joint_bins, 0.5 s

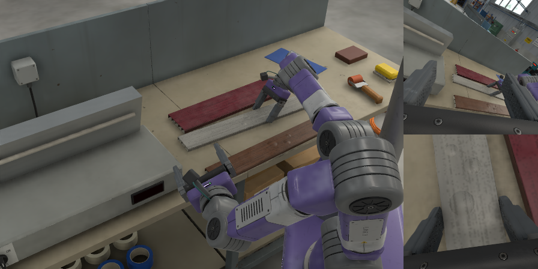R joints 59 67 -52 44 71 88 40, 265 -669 19, 40 35 -84, 66 -75 0, 80. L joints 9 1 -1 143 92 61 53, 370 48 380, 45 -89 -7, -80 -44 41, 94. Torso joints 238. Camera 208 845 1106, 15 -77 -62, -98 -20 1

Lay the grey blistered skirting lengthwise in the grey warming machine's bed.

121 117 126 141 123 130 125 189 128 128 128 128 127 129 128 255 128
